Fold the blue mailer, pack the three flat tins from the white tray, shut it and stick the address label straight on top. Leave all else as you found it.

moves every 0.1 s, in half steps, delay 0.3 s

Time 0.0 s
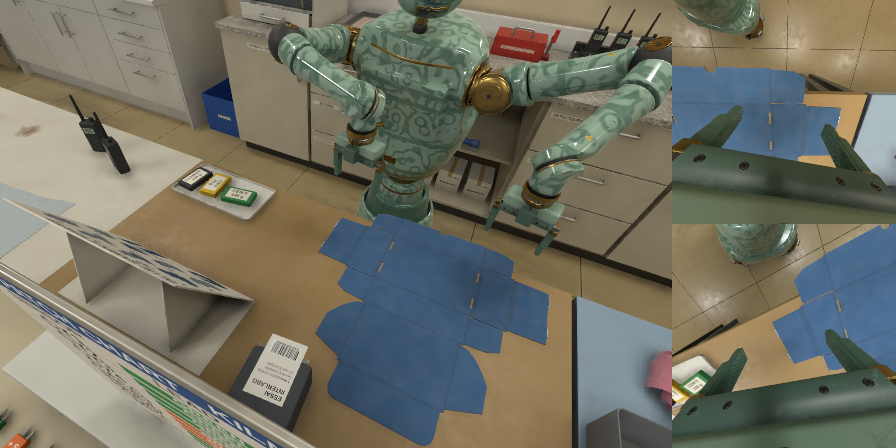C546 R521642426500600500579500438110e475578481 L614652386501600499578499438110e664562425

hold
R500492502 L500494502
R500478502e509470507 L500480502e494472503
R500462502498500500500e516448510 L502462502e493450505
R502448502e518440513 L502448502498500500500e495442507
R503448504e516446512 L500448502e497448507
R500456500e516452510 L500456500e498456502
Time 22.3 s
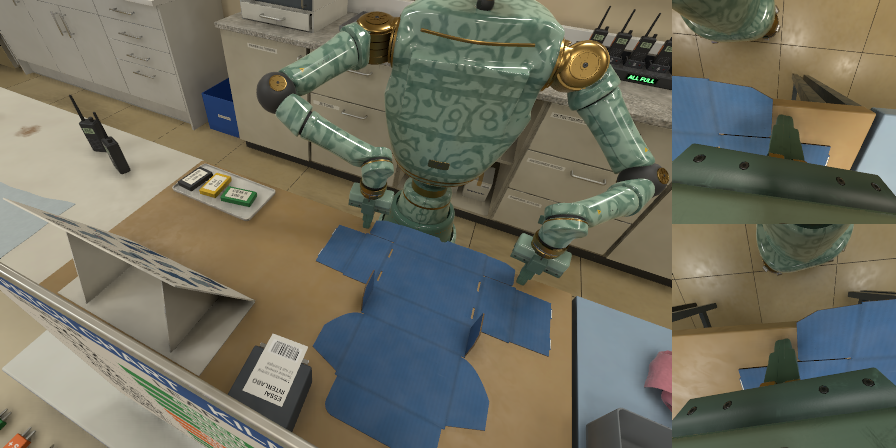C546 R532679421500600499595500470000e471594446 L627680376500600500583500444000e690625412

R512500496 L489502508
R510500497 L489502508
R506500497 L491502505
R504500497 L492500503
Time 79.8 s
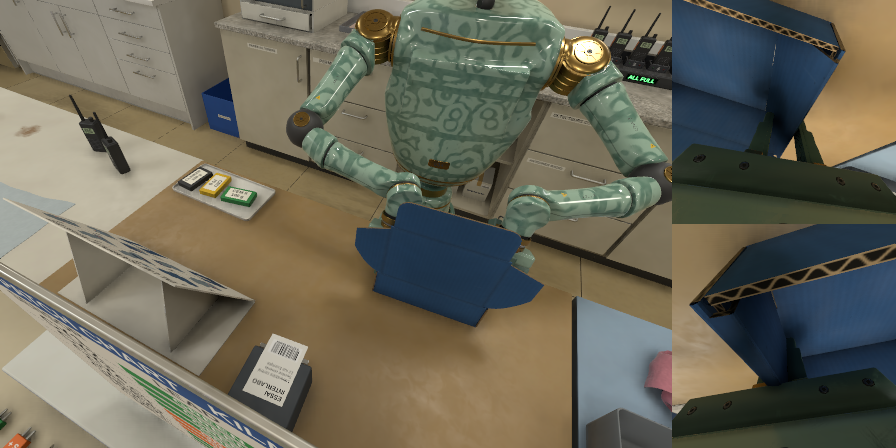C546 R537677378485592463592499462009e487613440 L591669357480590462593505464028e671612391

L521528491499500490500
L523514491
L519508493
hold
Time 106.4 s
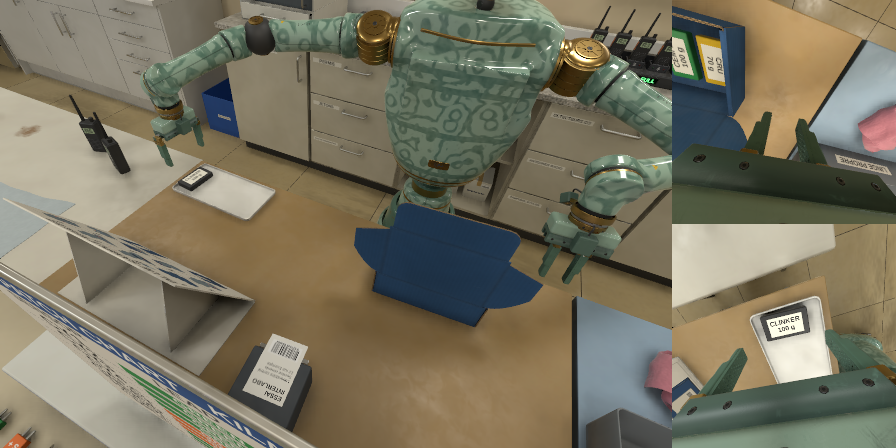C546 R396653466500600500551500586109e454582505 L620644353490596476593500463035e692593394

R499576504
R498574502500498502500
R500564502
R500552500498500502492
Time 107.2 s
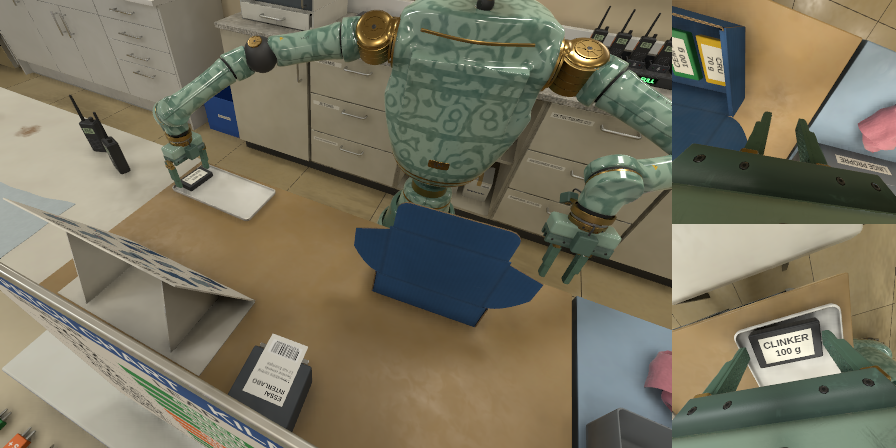C546 R396674466500600500551500586101e455592498 L620644353490596476593500463035e692593394

hold
hold
R499516496496500503492
hold
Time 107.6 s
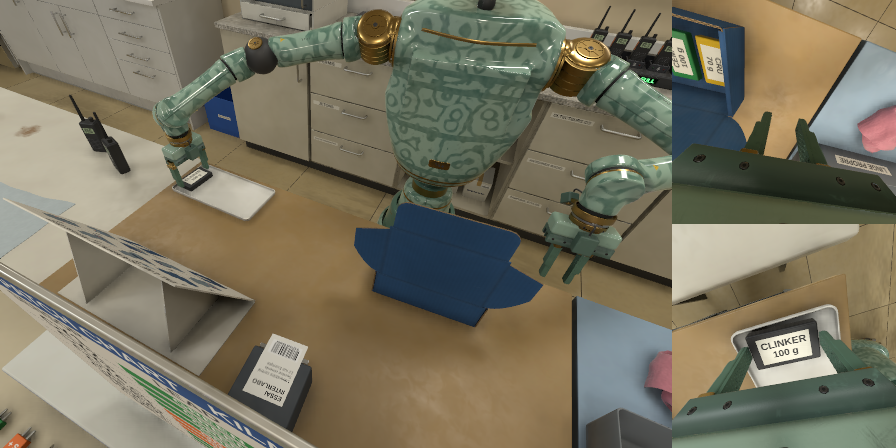C546 R396675467501600502551498586095e455592497 L620644353490596476593500463035e692593394

hold
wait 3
R500502498
R500490498494500501520
R506488499
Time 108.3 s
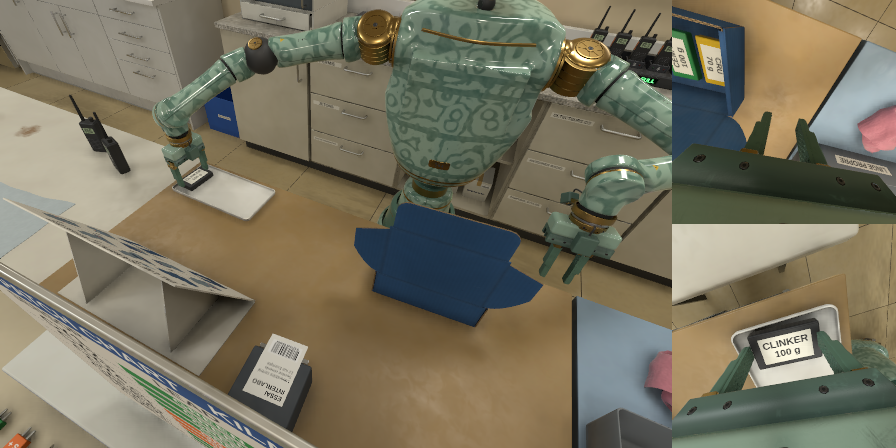C546 R396675467500600502551498586089e455592496 L620644353490596476593500463035e692593394

R512490500
R510502501
R504512499
R500518500
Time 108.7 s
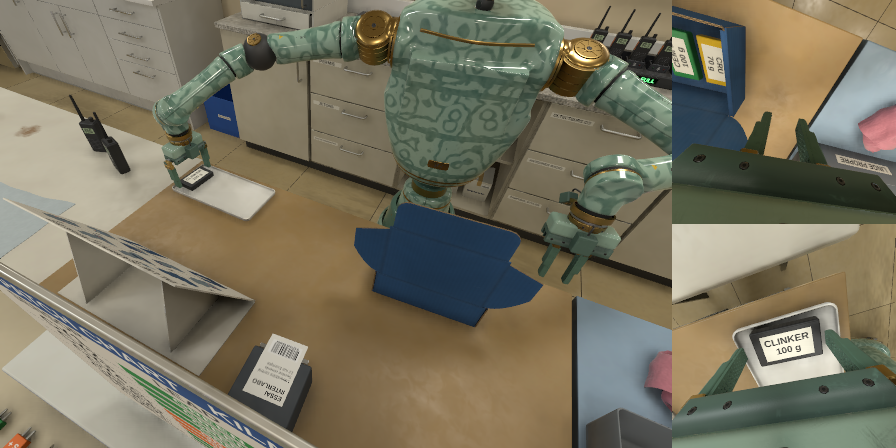C546 R397673466500600500551500586109e454590500 L620644353490596476593500463035e692593394

R500516500
R500510500
hold
hold
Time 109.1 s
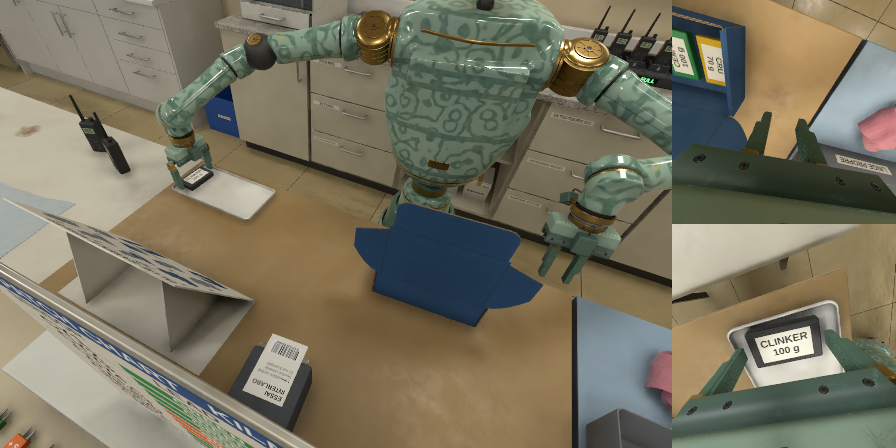C546 R398676466500600500551500586109e455591499 L620644353490597476593500463035e692593394

R500498500500500502493
hold
hold
hold
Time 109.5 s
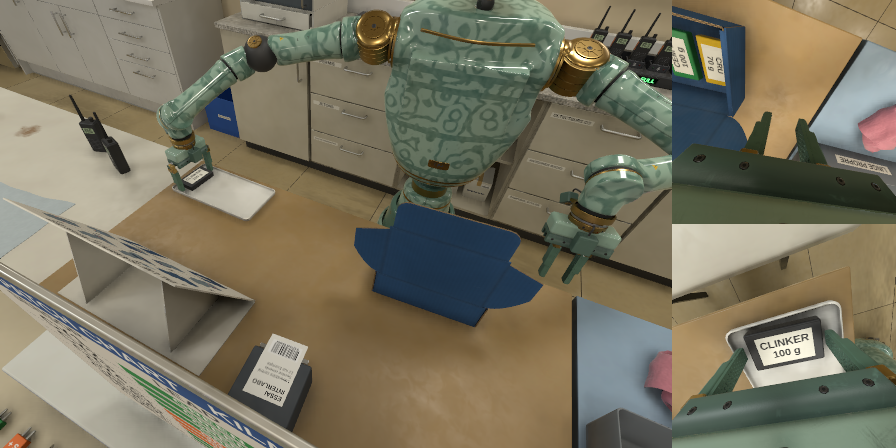C546 R398677466500600500551500586104e455591499 L620644353490597476593500463035e692593394

R500500502500500500492
hold
R500500502500500500490
hold
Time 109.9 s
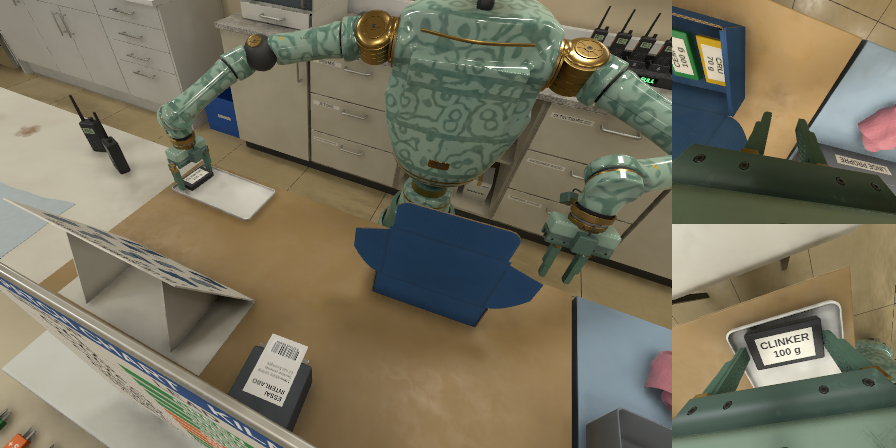C546 R398677466499600500551501586095e455591500 L620644353490597476593500463035e692593394

hold
hold
R502464500
R502430500
R502410500
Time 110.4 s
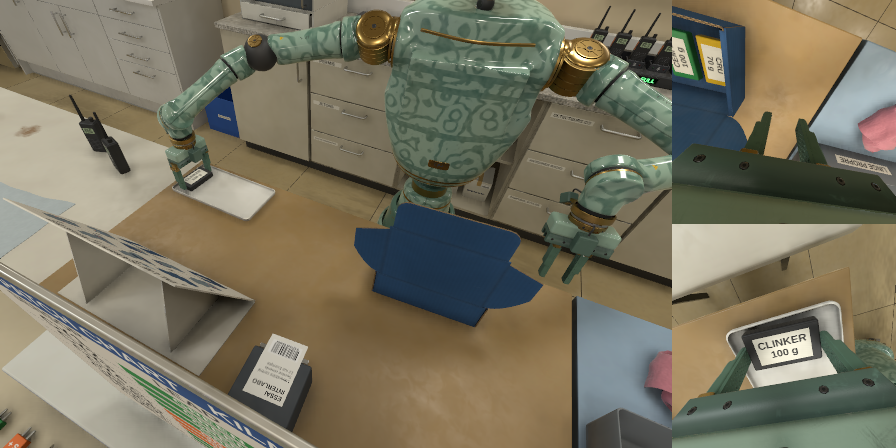C546 R398677466499600500551501586095e455591500 L620644353490597476593500463035e692593394

R509412495500498498500
R535424479
R565442462
R591464448500498500500
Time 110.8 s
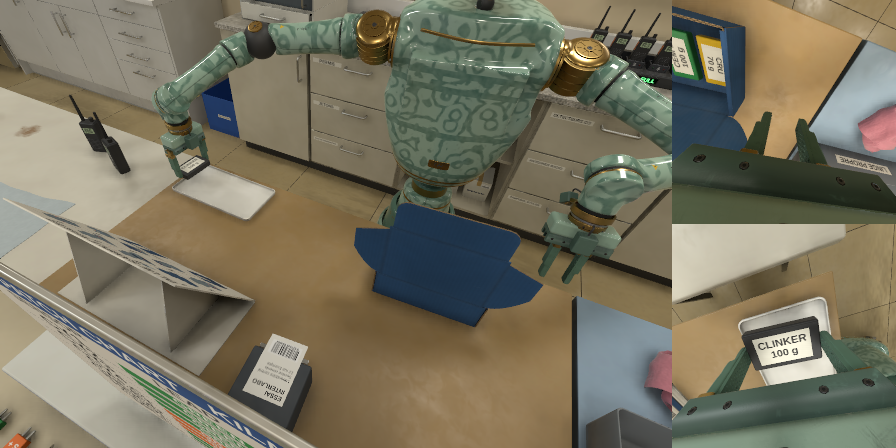C546 R398661466499600500550501587095e454583506 L620644353490596476593500463035e692593394

R608482437500496498500
R615494432
R615496432500496498500
R615494432
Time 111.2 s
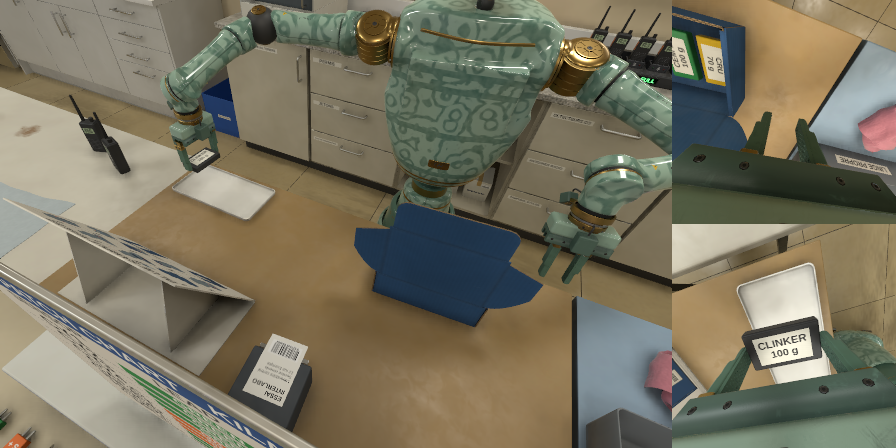C546 R416652456499600500549501587095e456577513 L620644353490597476593500463035e692593394

R617494432500496498500
R617496432
R615496432500496500500
R615494432e493530438
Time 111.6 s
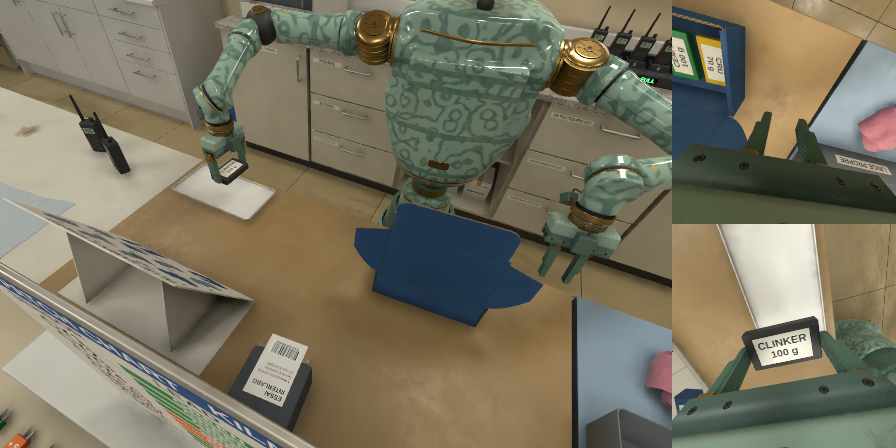C546 R440651441499600500547501588095e455579510 L620644353490597476593500463035e692593394

R615494430500496500500
R613494431500496500500
R614496435500496498500
R616494434500496500500
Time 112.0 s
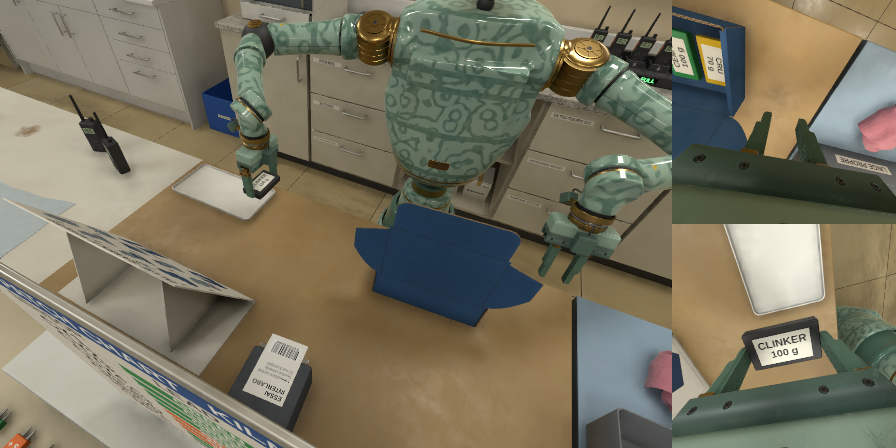C546 R464651427499600500545501589095e454585498 L620644353490597476593500463035e692593394

R613494433500496500500
R613494433500496500500
R614494435
R614494435498496500500
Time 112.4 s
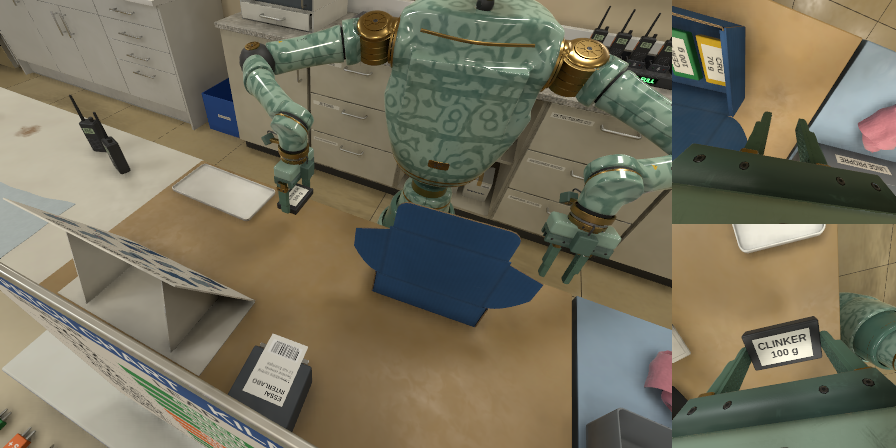C546 R488650413499600500543500590095e456593477 L620644353490597476593500463035e692593394

R614496435
R616496436498496500500
R616498440
R617500442
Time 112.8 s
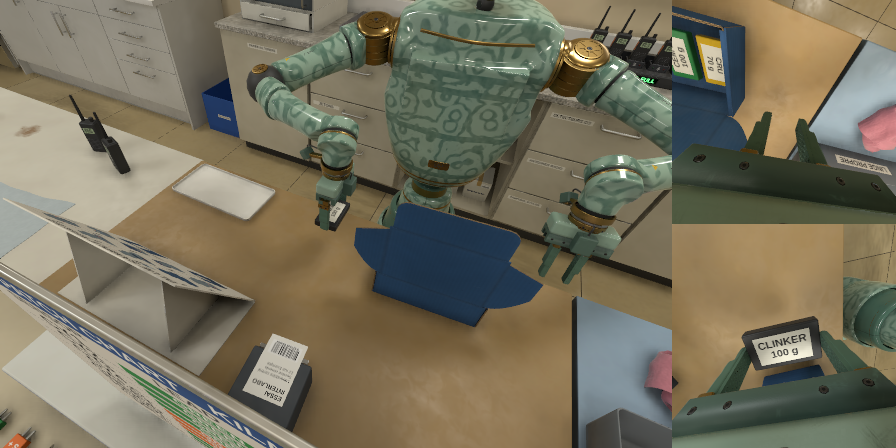C546 R513649399499600500540500591095e466596454 L620644353490597476593500463035e692593394

R615504444498496498500
R609516447
R598532453
R564556470
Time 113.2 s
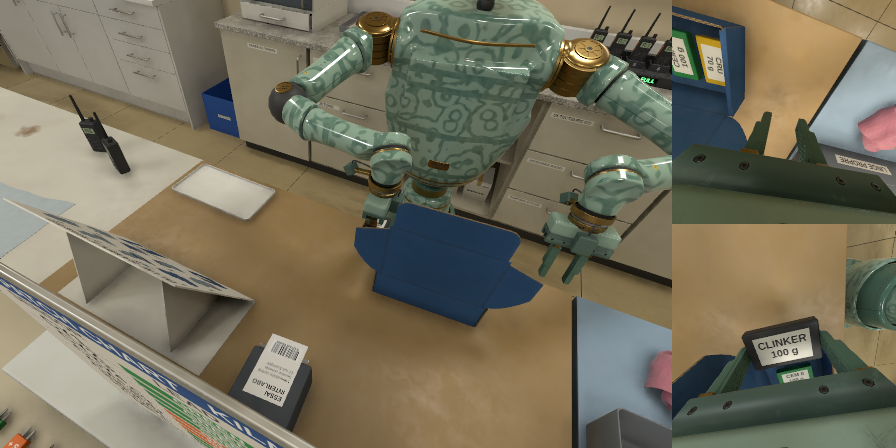C546 R537650386499600500539500592095e484597434 L620644353490597476593500463035e692593394

R530574487498498498500
R506580499
R498572502
R496556503500500500500
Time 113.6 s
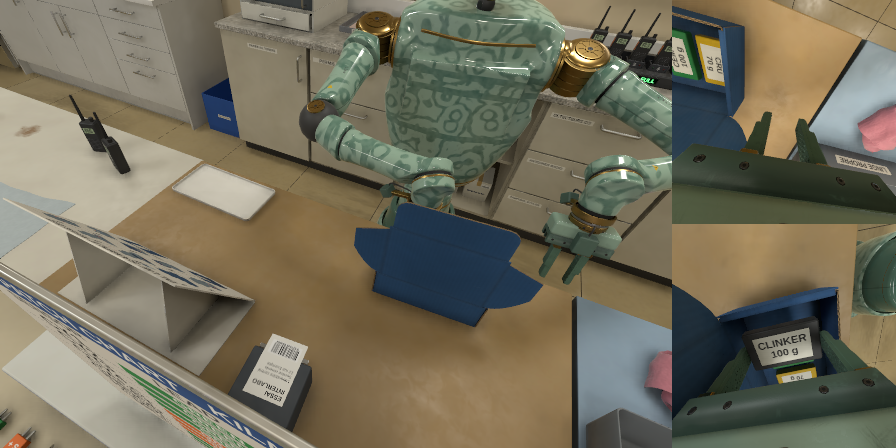C546 R552660379499600500537500593095e498603427 L620644353490597476593500463035e692593394

R498538500
R498528500
R498524502
R498516502
